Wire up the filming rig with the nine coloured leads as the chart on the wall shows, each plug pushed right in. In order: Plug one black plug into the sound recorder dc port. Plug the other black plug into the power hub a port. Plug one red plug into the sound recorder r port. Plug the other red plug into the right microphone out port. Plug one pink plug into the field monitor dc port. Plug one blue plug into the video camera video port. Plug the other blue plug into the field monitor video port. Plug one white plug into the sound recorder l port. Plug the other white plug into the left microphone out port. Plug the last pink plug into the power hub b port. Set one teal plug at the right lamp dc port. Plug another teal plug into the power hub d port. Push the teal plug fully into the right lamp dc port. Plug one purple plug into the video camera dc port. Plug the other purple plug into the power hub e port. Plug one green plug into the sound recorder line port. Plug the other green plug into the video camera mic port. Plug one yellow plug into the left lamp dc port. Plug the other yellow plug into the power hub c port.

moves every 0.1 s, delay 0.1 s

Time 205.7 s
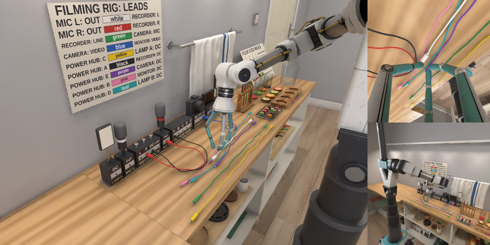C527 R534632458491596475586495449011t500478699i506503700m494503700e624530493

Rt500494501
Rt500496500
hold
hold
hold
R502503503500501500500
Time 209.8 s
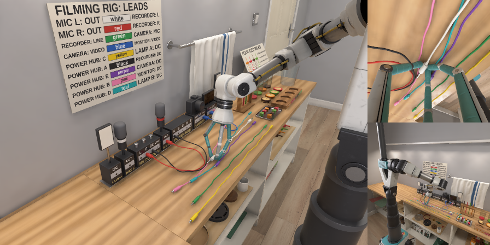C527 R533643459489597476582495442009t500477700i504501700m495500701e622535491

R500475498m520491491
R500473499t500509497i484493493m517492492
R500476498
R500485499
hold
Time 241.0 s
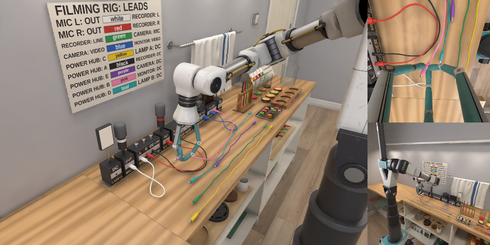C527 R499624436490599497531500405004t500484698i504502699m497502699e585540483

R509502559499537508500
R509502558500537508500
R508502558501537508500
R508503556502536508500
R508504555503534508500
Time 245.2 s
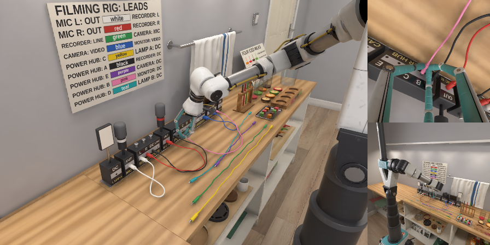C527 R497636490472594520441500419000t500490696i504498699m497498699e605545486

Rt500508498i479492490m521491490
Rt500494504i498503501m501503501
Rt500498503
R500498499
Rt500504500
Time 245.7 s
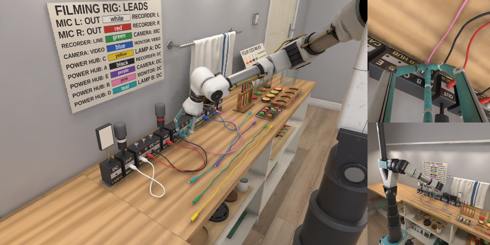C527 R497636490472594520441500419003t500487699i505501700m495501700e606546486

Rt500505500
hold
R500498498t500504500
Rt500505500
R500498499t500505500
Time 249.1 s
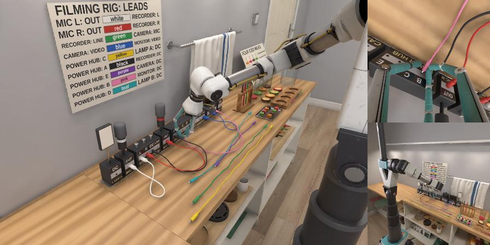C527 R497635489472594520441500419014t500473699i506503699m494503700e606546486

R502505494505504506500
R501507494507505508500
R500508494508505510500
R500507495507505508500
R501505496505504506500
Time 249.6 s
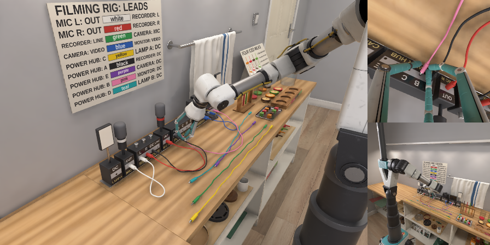C527 R497638488464588530436500423014t500473699i506503699m494503700e610552482

R500502497503502504500
hold
hold
hold
hold
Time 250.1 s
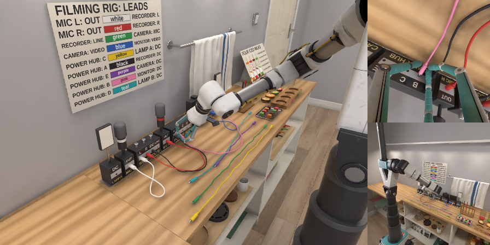C527 R497639488461586534434500425013t500473699i505502699m494503700e611553481

hold
hold
R500500500
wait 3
R501499499t500502500i498500500m503499500
Rt500505500i496498500m505498500
R502499500
Rt500505500i495498500m506497499
R501498500t500505500i494498500m506497499
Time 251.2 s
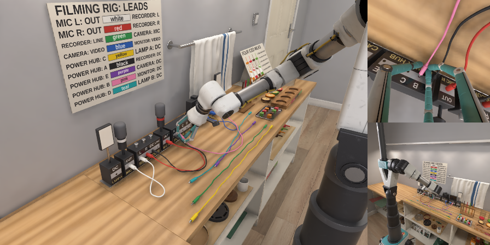C527 R497639488461586534434500425009t500478699i505501700m495502701e611553482

R501497500500499500500t500505500i494498499
R502495500500498500500t500504499i492497497m509496497
R502493500500496500500t500511497i483492492m518491492
R502492500500496500500t500517494i475487487m525487487
R502492500500495500500t500518494i474487487m526486486
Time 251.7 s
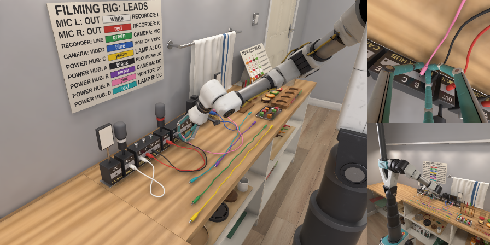C527 R498638489460586532437500423005t500482699i504501701m496501701e613551483

R501492500501496500500
R500493500501496500500m525486487
R499494500
R499495501
hold
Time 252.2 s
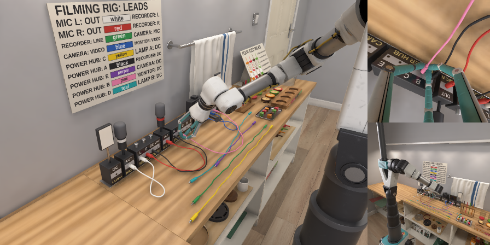C527 R498636489459586530441500419004t500483699i504501701m497501701e614550484

Rt500516495
R499498500
hold
hold
R498498500t500524490i465482479m535480479
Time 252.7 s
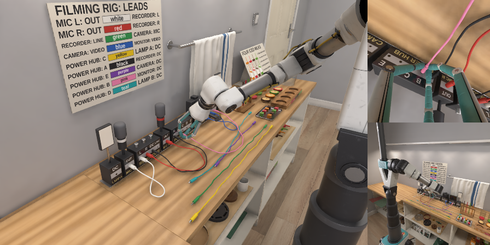C527 R498636489459586530441500419004t500483699i504500701m497501701e614549484

R496497501t500531487i457477473m542476472
R494497503i457477472m543476471
R492497504
R492497504
R492496503
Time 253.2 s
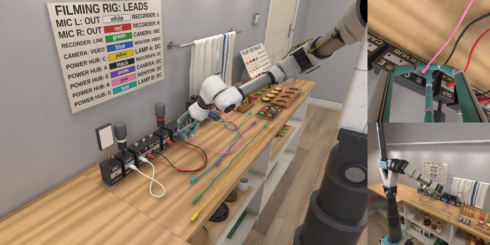C527 R497636490459586530441500419003t500484698i505500701m499502700e613549484

Rm541475472
R494497501
hold
R496497501500499501500
hold
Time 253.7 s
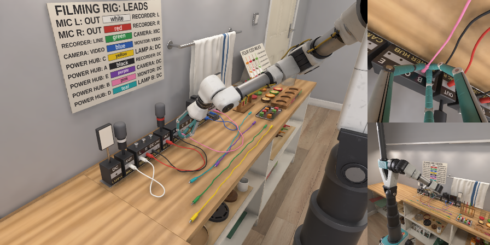C527 R496636490459586530441500419003t500484698i505500701m499502700e612550484

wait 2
R496497500t500527489i459479475m538477475
R497497500t500522492i464482480m532480480
R499498499t500518494i469485484m528483484
R500498498t500516495i472486486m525485486
R501499498t500514496i474488487m523486488
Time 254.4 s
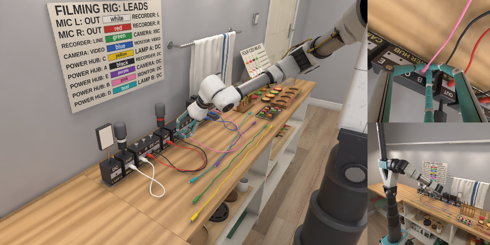C527 R496636490459586530441500419003t500484698i505500701m498502700e612549484

Rt500513497i476489489m521487489
Rt500512497i477489490m520488490
Rt500512497i478490490m520488490
Ri479490490m519489490
Rt500511497
Ri480491491m518489491
Rt500495500i502504500m497501500
Rt500496500
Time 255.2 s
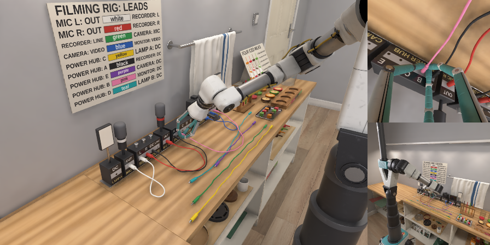C527 R496636490458586530441500419004t500483699i505500701m498502701e613549484

Rm497501499
Rt500497500i499501499m498501499
Rt500498500m497501499
Rt500499500i499499499m499500499
Rm501500499
Rt500499501m502499500
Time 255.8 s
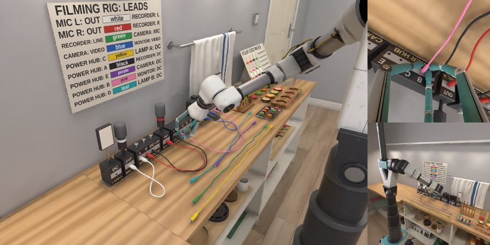C527 R496636490458586530442500419012t500477699i506503700m494504699e613549484

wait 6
R501498498
hold
hold
R500499499
hold
hold
R500496497
R502492496
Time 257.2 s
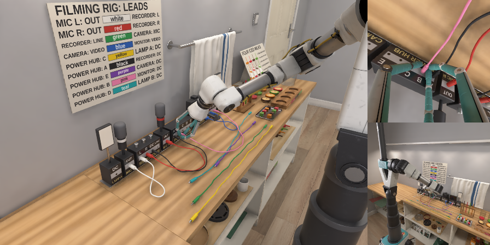C527 R497636490458586530442500419012t500476700i506503700m494503700e613549484

R505485494
R510479492
R517476489500502499500
R524476490499505499500
R531480499497512497500
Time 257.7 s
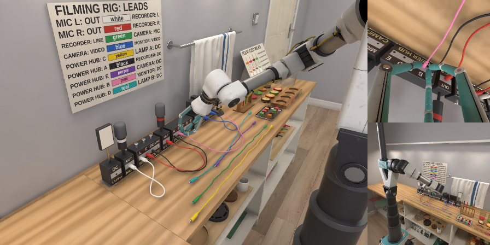C527 R501628487459586530440500420012t500476700i506503700m494503700e616547485

R536485512495519495500e515486507
R542490528494525493500e516483508
R547495540492528493500e518481508
R550497547491530493500
R552498550490530494500
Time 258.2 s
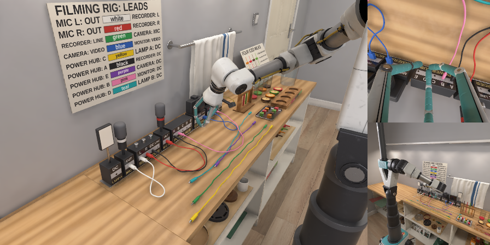C527 R523624500479592533414499448012t500476700i506503700m494503700e626539489

R551498551490530495500
R552499552490530496500
R552499552489530497500
R553499552489530498500
R553498552489530499500
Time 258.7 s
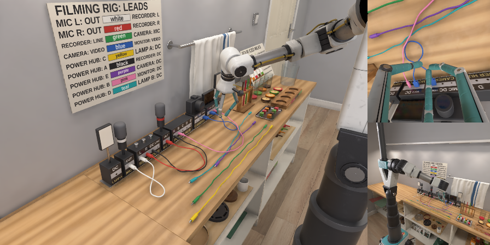C527 R548625523498598521400499493012t500476700i506503700m494503700e637531491

R553498552489530500500
R554498553489530501500e512484502
R554499552490529502500e508487502
R550500550492526503500
R545502545493522503500
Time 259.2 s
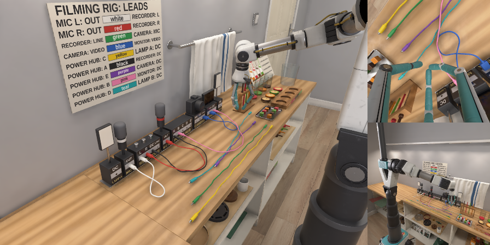C527 R572625547502600504408500539012t500476700i506503700m494503700e643524491

R535506538496515502500
R525510533498509501500
R518512529500505500500
R516512528501503500500
R513510522501502500500
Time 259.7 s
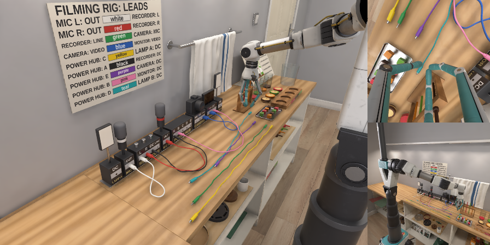C527 R585630563500600499415500553012t500476700i506503700m494503700e637527492

R511507516501502500500
R507503508
hold
R501498499
hold
hold
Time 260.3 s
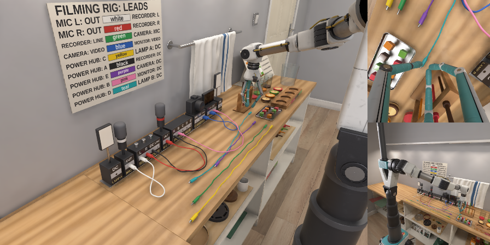C527 R587633568500600500416500554012t500476700i506503700m494503700e633529492

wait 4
R501503497
R501509496
R501517496500501500500
R501521496
R501521496
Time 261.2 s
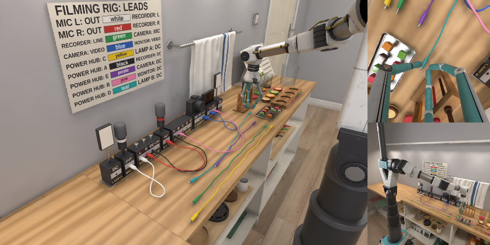C527 R588637567500600499416500555012t500476700i506503700m494503700e631532491

R501517497
R501512497
R500508498
hold
hold
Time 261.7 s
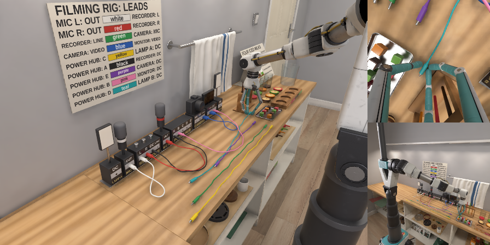C527 R588644567500600500417500555012t500476700i506502700m494502700e628535491

Ri499501500m500502500
hold
Rm500503500
Rt500503500i497500500m502499500
Rt500505500i496499500m503498500
hold
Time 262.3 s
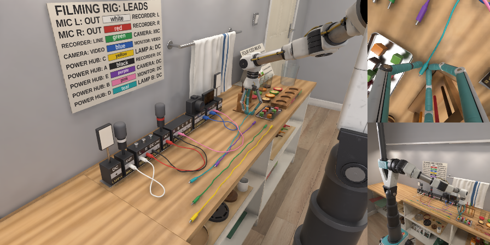C527 R588644567500600500417500555010t500479699i506502699m495503699e628535491

Rt500505500m503498500
Rt500503499i495499498m504498498
Rt500509497i488494495m512494495
R501501497t500514495i480490491m519489491
R501498497t500515495i479489490m521489490
R501493497t500515495i479489490
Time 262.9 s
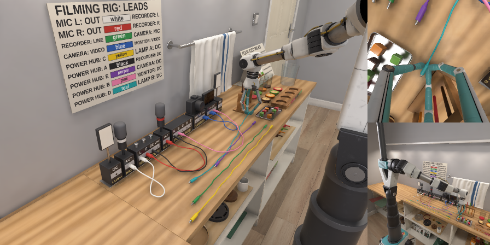C527 R588644567500600500417500555004t500483698i504501699m496502699e628535491

R501483497m520489490
R501473498e509486504
R501471498
R500474498
R500484497
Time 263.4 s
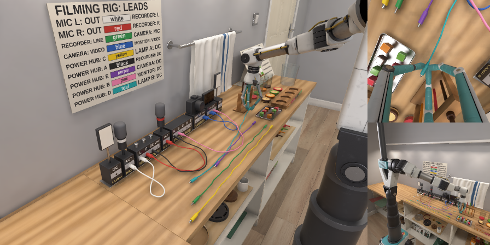C527 R588635567500600500416500555004t500483698i504501699m496502699e634530492

hold
hold
hold
R496495493
R492492486
R487489477
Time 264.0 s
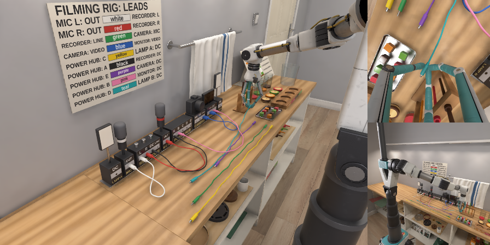C527 R587633566500600500417500555004t500483698i504501699m496502699e636528492

R483486471
R478483474501497500500
R476481481501492499500
R476483491503482498500
R477486499504473498500
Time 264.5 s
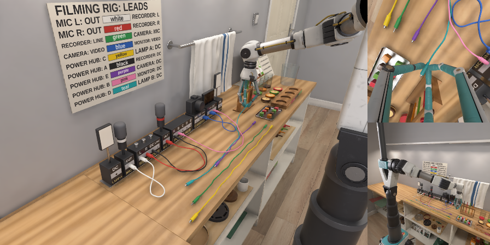C527 R578627556501600501413500550004t500483698i504501699m496502699e639525492

R482491502506464498500
R488496503508458499500
R491500502509455500500
R493502501510454501500
R492502501510454502500e514492498
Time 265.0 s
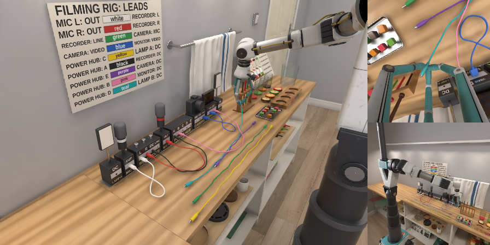C527 R571625558498599512400500491004t500483698i504501699m496502699e641525492

R492503501509454503500
R491504503508457504500
R490509504506462505500
R486516506505471504500
R482522508503480503500
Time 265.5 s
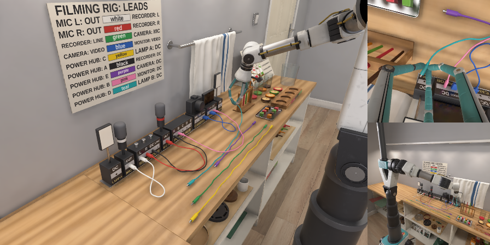C527 R566627560484597519424500435004t500483698i504501699m496502699e645523491

R480523508502488502500
R482518509
R486512507
R490507505
R494503502
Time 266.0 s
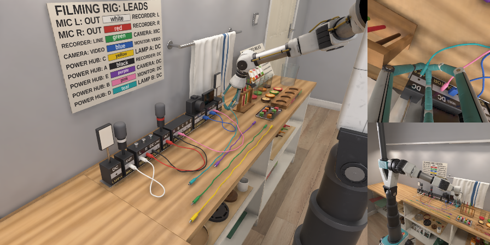C527 R558637565477596517438499422004t500483698i504501699m496502699e634531491

hold
hold
hold
R499498499501499500500
R497498500
R496498501501498501500
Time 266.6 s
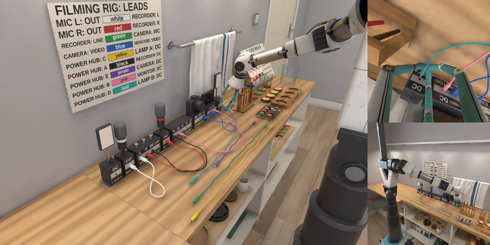C527 R556638566477596518438500421004t500483698i504501699m496502699e633532491

R495498501
R496498501
R497498500
R498498500
hold
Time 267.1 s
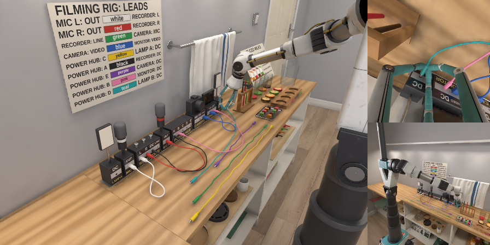C527 R554638567476595518440500420004t500483698i504501699m496502699e631533491

hold
hold
hold
R500496499501499501500
R500495499501498502500
R500494499502498502500
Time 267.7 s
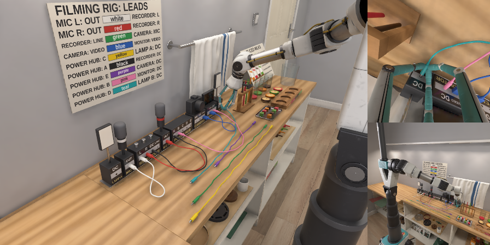C527 R554637567476595518440500420004t500483698i504501699m497502699e632532491

R500494499502499502500
R499494499502499502500
hold
R498495499
hold
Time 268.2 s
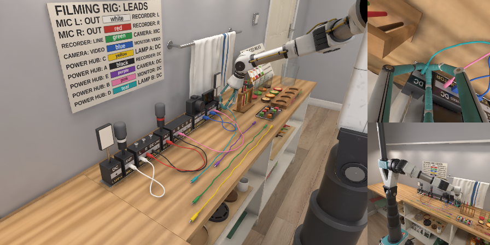C527 R554636567473594520441500419004t500483698i504501699m497501699e634532491

hold
hold
Rt500494500i501502501m497502501
hold
Rt500495499
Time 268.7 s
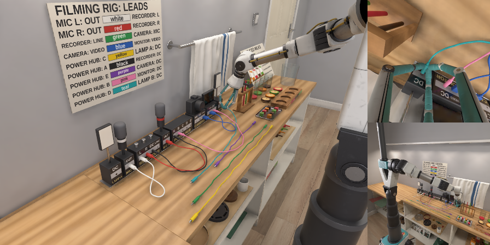C527 R554636567473594520441500419005t500482698i505501699m497501699e634532491

Rt500494500i500501500m500501500
Rt500497500m500501500
Rt500499501m500502500
Rm499502500
hold
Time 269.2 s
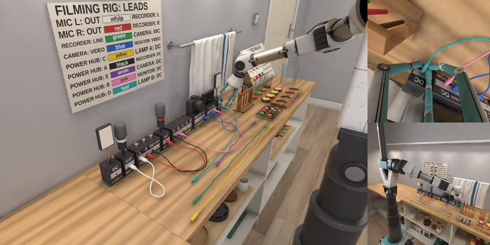C527 R553636567473594520441500419013t500475698i506503700m495504699e634531491

Rm499500500
hold
Rm500498501
Rm500497501
Rm500497501
Rm501498500
R500499497501500502500m501500499
R501499496502500503500m500502498
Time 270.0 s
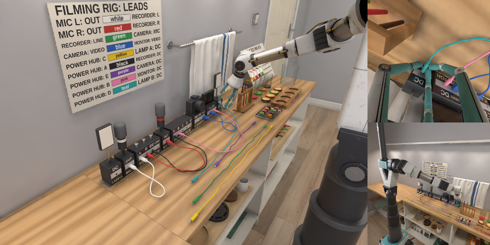C527 R553636567472594520441500419012t500476699i506503700m494502700e634531491

R503501495505500507500m500502498
R505503494508500510500t500499501m500501500
R505503494508500511500t500498501
R504502494506500509500
R502500496504500506500
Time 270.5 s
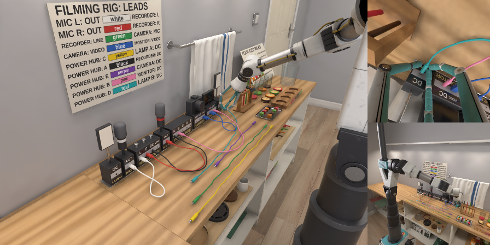C527 R554637566462588528441500419014t500474699i506503700m494503700e643531489

hold
hold
hold
hold
R500499497500501500500
R499499496500503500500
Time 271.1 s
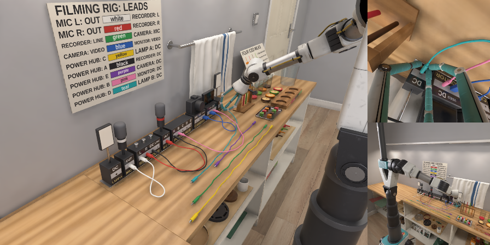C527 R554637566458586530441500419014t500474700i506503700m494503700e645531489

R499499496500504500500
R499499496500504500500
hold
hold
hold
